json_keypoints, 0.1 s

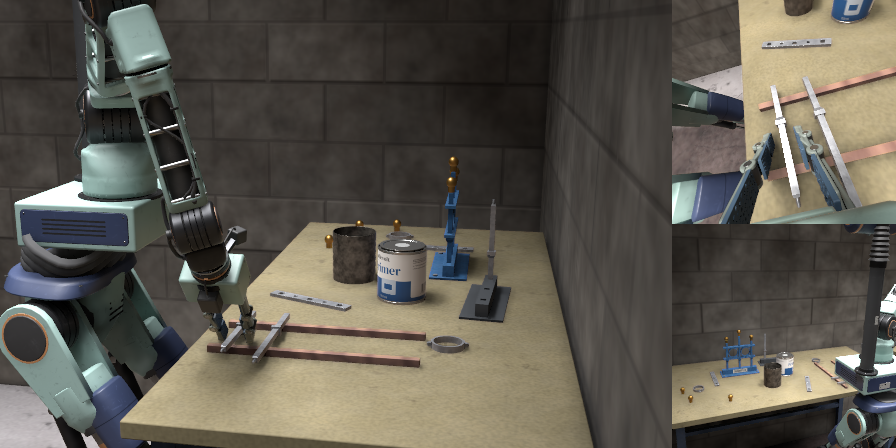R 263 -81 26, 0 61 -79, 100 0 0, 36. Base. Camera 679 -1389 533, -18 96 -23, 98 18 0
{"arm": {"points": [262.8, -154.1, 121.3, 234.7, -80.7, 26.3, 291.1, -80.9, 26.2]}, "base": [0.0, 0.0, 0.000]}

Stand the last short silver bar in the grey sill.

{"arm": {"points": [262.8, -154.0, 121.2, 252.7, -80.8, 26.1, 273.1, -80.9, 26.1]}, "base": [-0.1, 0.0, 0.000]}
